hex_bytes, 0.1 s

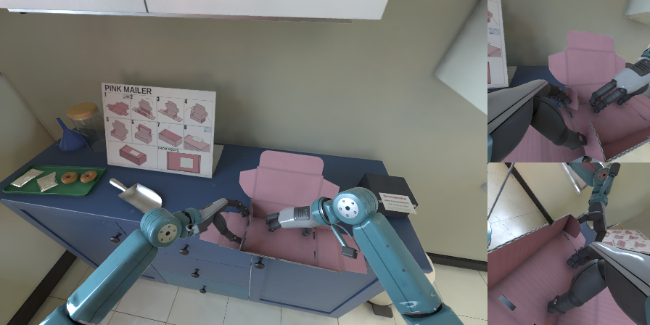R 127 544 288, 2 98 22, -99 -2 17, 81, tips 15 -1 125, 21 94 126, 4 94 125. L -6 525 291, 73 67 -16, -21 -1 -98, 68, tips 13 -5 124, 21 -88 125, 4 -88 125. Base. Head 10 44. Camera 1361, 0 69 72, 100 0 0

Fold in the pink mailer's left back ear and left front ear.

8008008008008008004FD8008008008008008008008008008037FD8068008008004FF800800800800800800800800800800800800800800
